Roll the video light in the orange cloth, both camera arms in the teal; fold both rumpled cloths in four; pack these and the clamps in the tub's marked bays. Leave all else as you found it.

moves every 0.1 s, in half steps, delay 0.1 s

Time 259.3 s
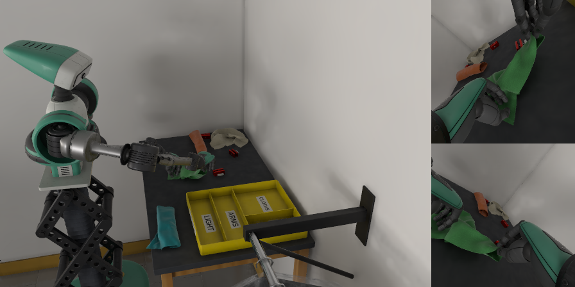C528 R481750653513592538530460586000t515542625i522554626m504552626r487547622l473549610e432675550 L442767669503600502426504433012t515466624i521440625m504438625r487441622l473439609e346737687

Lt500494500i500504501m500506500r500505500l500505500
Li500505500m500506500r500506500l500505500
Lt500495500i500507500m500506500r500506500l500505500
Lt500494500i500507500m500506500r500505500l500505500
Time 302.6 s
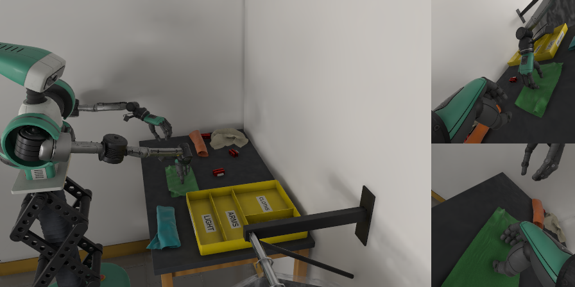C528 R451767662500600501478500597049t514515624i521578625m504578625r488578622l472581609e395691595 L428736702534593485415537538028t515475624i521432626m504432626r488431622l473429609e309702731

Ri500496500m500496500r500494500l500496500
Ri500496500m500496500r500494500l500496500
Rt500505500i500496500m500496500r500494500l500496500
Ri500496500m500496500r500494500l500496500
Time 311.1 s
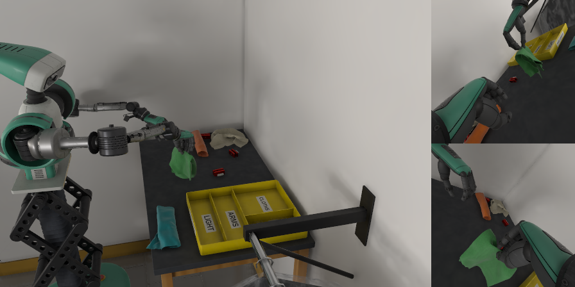C528 R458724653510598516548481586001t514534625i522550625m503550626r487548622l472549609e409659549 L428736702534593485415537538028t515475624i521432626m504432626r488431622l473429609e308702730

R528492491504530495500
R528492491504530495500
R528492491502530496500
R530494490503530498500
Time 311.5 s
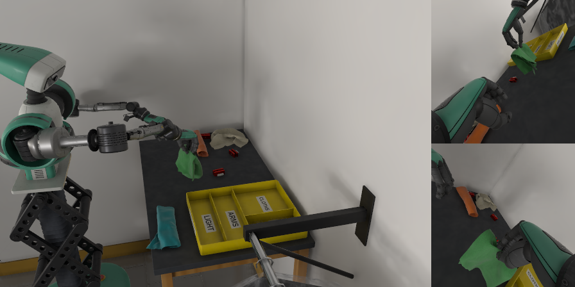C528 R465723650517597516566477572001t514534625i522549625m503550626r487548622l472549609e409657550 L428736702534593485415537538028t515475624i521432626m504432626r488431622l473429609e309702731

R528494491505530496500
R530494490504530495500
R528492491504530495500
R528494491502530496500e502506516
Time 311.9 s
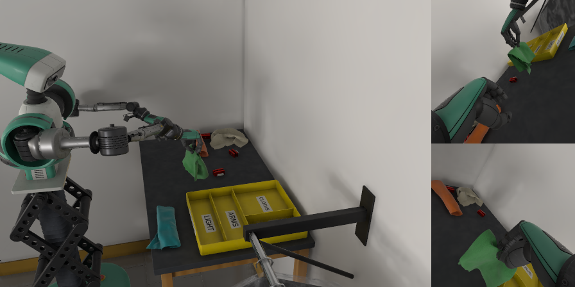C528 R471721648522596514579474556001t513534625i522549625m503550626r487548622l472549609e409659551 L428736702534593485415537538028t515475624i521432626m504432626r488431622l473429609e308702731

R528494491503528498500e503504520
R527494492502526496500e500500517
R525494494502524496500
R520496493502520496500
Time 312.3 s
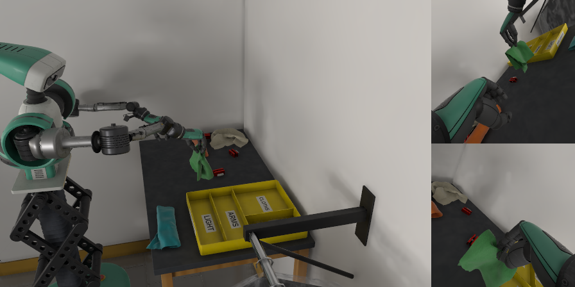C528 R477720646527596512587471539001t513534625i522549625m503550626r487548622l472549609e409660554 L428736702534593485415537538028t515475624i521432626m504432626r488431622l473429609e308702730

R516496495502516499500
hold
hold
hold
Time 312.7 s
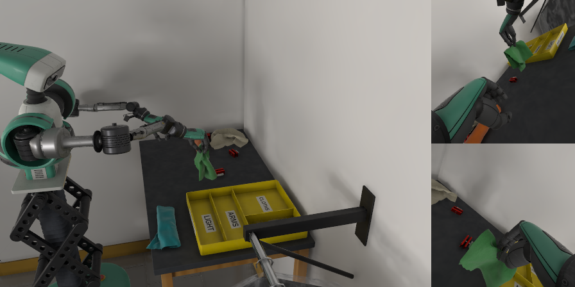C528 R479720646529595510590470531001t513534625i522549625m503550626r487548622l472549609e410661557 L428736702534593485415537538028t515475624i521432626m504432626r488431622l473429609e308702730

hold
B501500500
B505500500
B511500500
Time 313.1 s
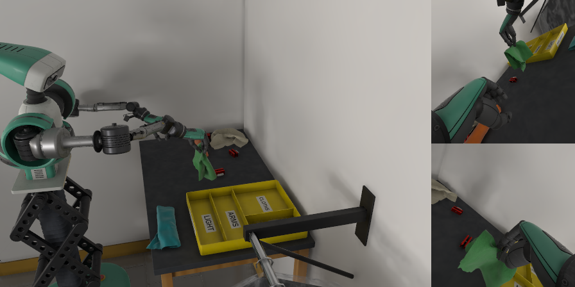C528 R479720646529595510590470531001t513534625i522549625m503550626r487548622l472549609e410661557 L428736702534593485415538538028t515475624i521432626m504432626r488431622l473429609e309702730

B518500500
B524500500
B530500500
B535500500
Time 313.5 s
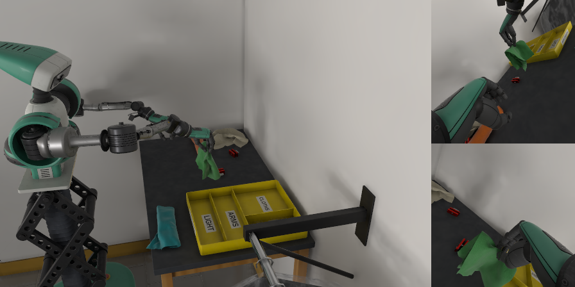C528 R485719647529595510590469531001t513534625i522549625m503550626r487548622l472549609e416661558 L433736703535593485415538538028t515475624i521432626m504432626r488431622l473429609e315702732

B538500500
B540500500
B542500500
B543500500
